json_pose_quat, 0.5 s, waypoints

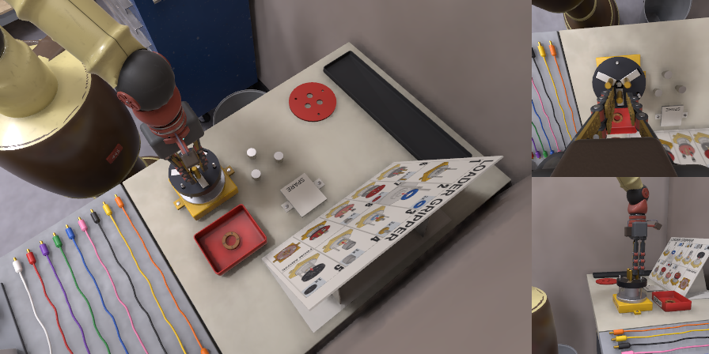R 541 3 149, 1 -1 -100, 48 88 0, 24. Base. Camera 851 -189 784, -23 35 -91, 89 45 -5
{"arm": {"position": [0.541, 0.003, 0.149], "rotation": [0.005, 0.248, 0.969, -0.002], "gripper": 0.024}, "base": [0.000, 0.000, 0.000]}

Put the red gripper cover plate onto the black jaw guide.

{"arm": {"position": [0.541, 0.008, 0.190], "rotation": [0.004, 0.244, 0.970, -0.003], "gripper": 0.064}}
